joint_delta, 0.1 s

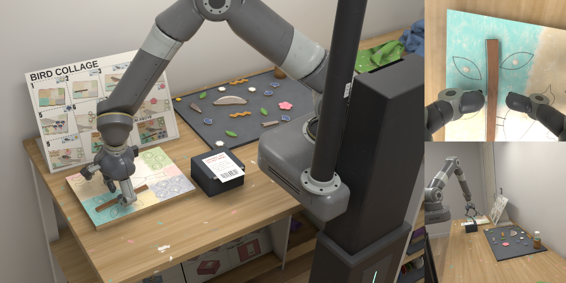R joints -50 45 6 104 -27 34 60, 396 445 42, 10 0 -100, 99 3 10, 24, tips 0 -24 158, 30 106 170, 0 23 160, -30 111 168. Torso joints 848. Base. Camera -720 960 1136, 64 -48 -60, -58 -81 3

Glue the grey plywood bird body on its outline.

R514447508521505538482532t500484506i500515489m500517506r500511491 B500500500
